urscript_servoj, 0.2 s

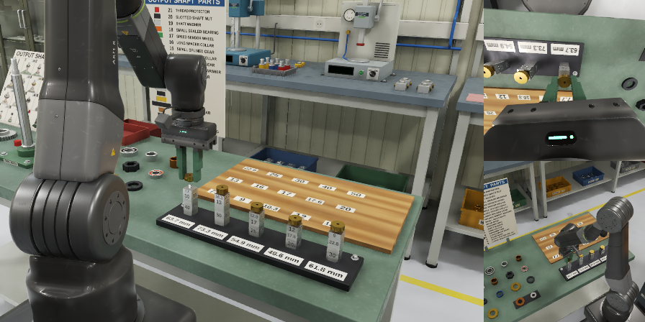R joints -22 24 108 0 48 -167, 420 73 100, 0 0 -100, -14 99 0, 25. Torso joints 381. Base. Camera -263 -441 468, 81 45 -37, 50 -87 2
servoj([-0.3770, 0.4150, 1.8922, 0.0034, 0.8340, -2.9086])
rq_move(197)
set_torso([0.381])
set_base([0.000, 0.000, 0.0000])

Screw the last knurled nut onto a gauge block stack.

servoj([-0.3745, 0.4284, 1.8965, 0.0035, 0.8166, -2.9111])
rq_move(254)
set_base([0.000, 0.000, 0.0002])
